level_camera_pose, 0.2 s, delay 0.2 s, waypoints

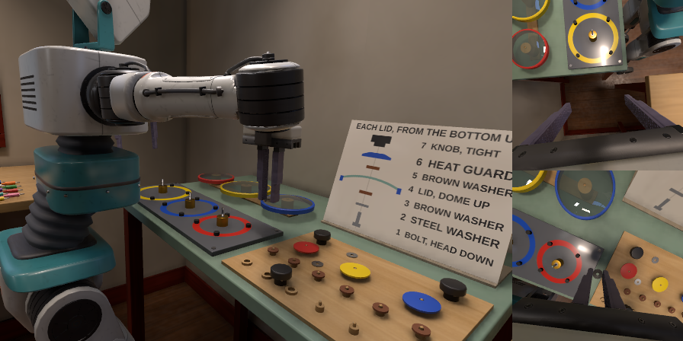R 39 203 731, 1 100 0, 82 -1 -57, 23. L -453 173 1253, 11 99 -13, -73 0 -68, 128. Base. Camera 308, 1 19 98, 100 -4 0
R510551433501600500582499443023 L387543563511599487427500432128 B500500500

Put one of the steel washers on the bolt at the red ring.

R488551446499600500580500439020 L387543563512599488427500432128
